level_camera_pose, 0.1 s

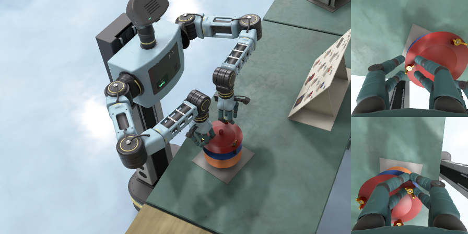R -64 1326 1045, -3 100 -4, -84 0 55, 0, tips 18 -6 130, 19 7 130, -19 14 131, -19 -13 131. L 54 1303 1137, 6 100 -2, -37 0 -93, 18, tips 18 17 131, 19 -17 131, -19 -18 131, -19 18 131. Base. Camera 2292, -9 74 66, 99 13 0
R484831511497600496416500555000t500500500i500500500m500500500r500500500 L514826534506600498463500407018t500500500i500500500m500500500r500500500 B500500500

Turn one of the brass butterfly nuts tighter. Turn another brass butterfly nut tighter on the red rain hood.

Rt500501499i500496499m500495499r500502499 L514826537505600501524500403018m500501500
